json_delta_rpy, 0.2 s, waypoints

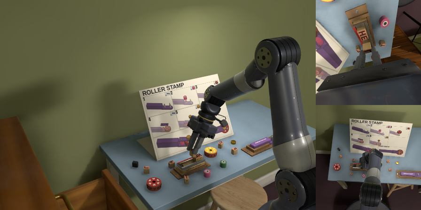R 469 -77 92, 13 42 -90, -95 32 1, 21. Base. Camera -54 778 743, 57 -70 -42, -78 -63 0

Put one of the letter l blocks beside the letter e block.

{"arm": {"position": {"x": 0.5, "y": 0.1, "z": -1.4}, "rotation": {"roll": 0.0, "pitch": 0.0, "yaw": -0.1}, "grip": 0.00}}
